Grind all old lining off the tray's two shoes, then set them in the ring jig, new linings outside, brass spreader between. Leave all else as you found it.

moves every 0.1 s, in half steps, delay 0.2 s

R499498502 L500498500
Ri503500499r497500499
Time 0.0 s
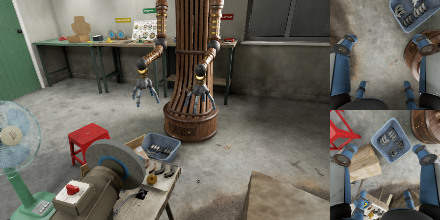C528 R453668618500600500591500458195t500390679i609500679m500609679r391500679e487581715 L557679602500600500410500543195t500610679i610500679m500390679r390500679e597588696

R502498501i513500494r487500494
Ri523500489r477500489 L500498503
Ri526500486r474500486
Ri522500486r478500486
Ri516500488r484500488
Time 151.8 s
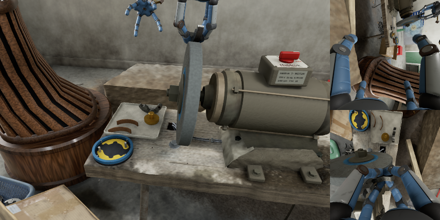C533 R521548423494600503576502565014t500482676i513491674m496516676r483508675e433476371 L469571593507547412556425464195t500610679i610500679m500390679r390500679e388509590

hold
hold
hold
hold
hold
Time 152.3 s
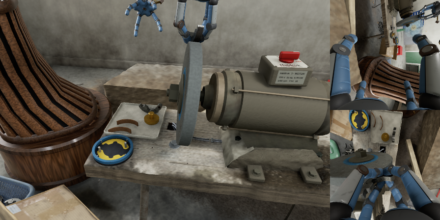C533 R521548423494600503576502565014t500482676i513491674m496516676r483508675e433476371 L469571593507547412556425464195t500610679i610500679m500390679r390500679e388509590

hold
hold
hold
hold
hold
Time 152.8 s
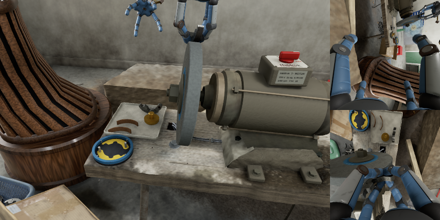C533 R521548423494600503576502565014t500482676i513491674m496516676r483508675e433476371 L469571593507547412556425464195t500610679i610500679m500390679r390500679e388509590

hold
hold
hold
hold
hold
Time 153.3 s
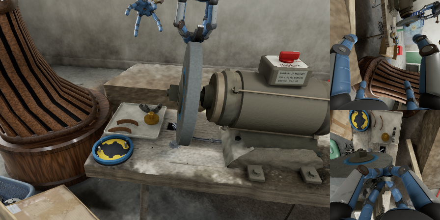C533 R521548423494600503576502565014t500482676i513491674m496516676r483508675e433476371 L469571593507547412556425464195t500610679i610500679m500390679r390500679e388509590

hold
hold
hold
hold
hold
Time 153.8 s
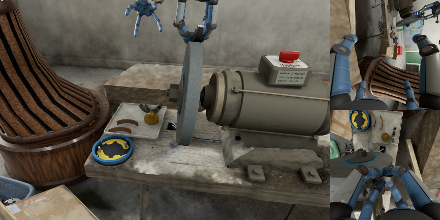C533 R521548423494600503576502565014t500482676i513491674m496516676r483508675e433476371 L469571593507547412556425464195t500610679i610500679m500390679r390500679e388509590

hold
hold
hold
hold
hold
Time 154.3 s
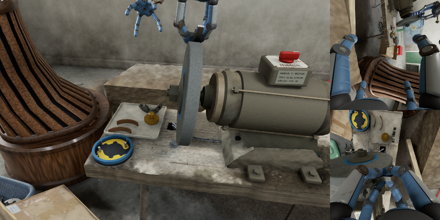C533 R521548423494600503576502565014t500482676i513491674m496516676r483508675e433476371 L469571593507547412556425464195t500610679i610500679m500390679r390500679e388509590

hold
hold
hold
hold
hold
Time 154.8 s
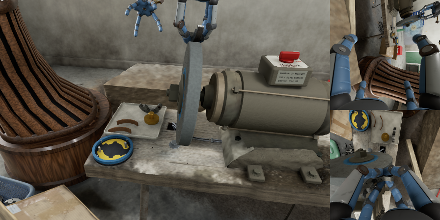C533 R521548423494600503576502565014t500482676i513491674m496516676r483508675e433476371 L469571593507547412556425464195t500610679i610500679m500390679r390500679e388509590

hold
hold
hold
hold
hold
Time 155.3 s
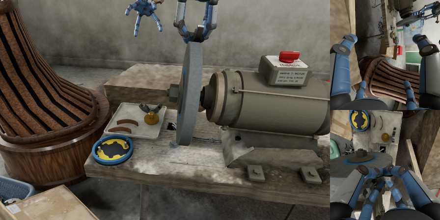C533 R521548423494600503576502565014t500482676i513491674m496516676r483508675e433476371 L469571593507547412556425464195t500610679i610500679m500390679r390500679e388509590

hold
hold
hold
hold
hold
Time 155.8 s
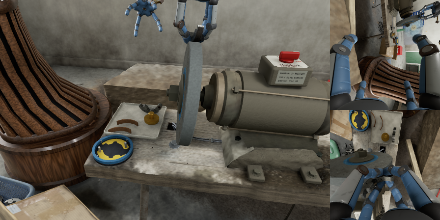C533 R521548423494600503576502565014t500482676i513491674m496516676r483508675e433476371 L469571593507547412556425464195t500610679i610500679m500390679r390500679e388509590

hold
hold
hold
hold
hold
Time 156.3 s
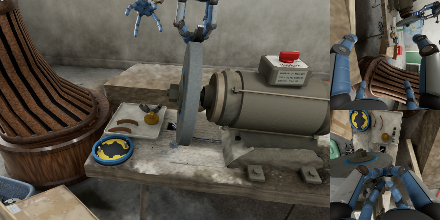C533 R521548423494600503576502565014t500482676i513491674m496516676r483508675e433476371 L469571593507547412556425464195t500610679i610500679m500390679r390500679e388509590

hold
hold
hold
hold
hold
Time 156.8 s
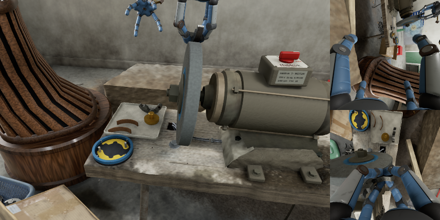C533 R521548423494600503576502565014t500482676i513491674m496516676r483508675e433476371 L469571593507547412556425464195t500610679i610500679m500390679r390500679e388509590

hold
hold
hold
hold
hold
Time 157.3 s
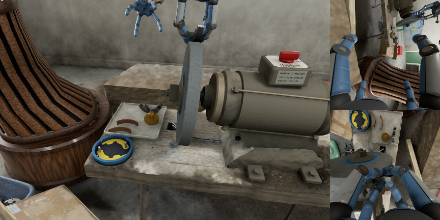C533 R521548423494600503576502565014t500482676i513491674m496516676r483508675e433476371 L469571593507547412556425464195t500610679i610500679m500390679r390500679e388509590

hold
hold
hold
hold
hold
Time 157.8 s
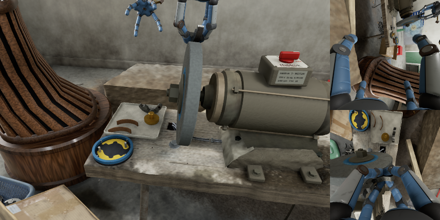C533 R521548423494600503576502565014t500482676i513491674m496516676r483508675e433476371 L469571593507547412556425464195t500610679i610500679m500390679r390500679e388509590

hold
hold
hold
hold
hold
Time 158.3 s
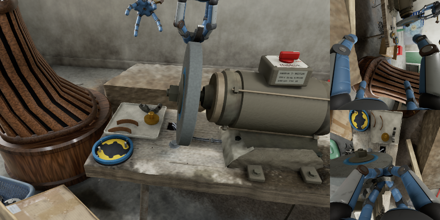C533 R521548423494600503576502565014t500482676i513491674m496516676r483508675e433476371 L469571593507547412556425464195t500610679i610500679m500390679r390500679e388509590

hold
hold
hold
hold
hold
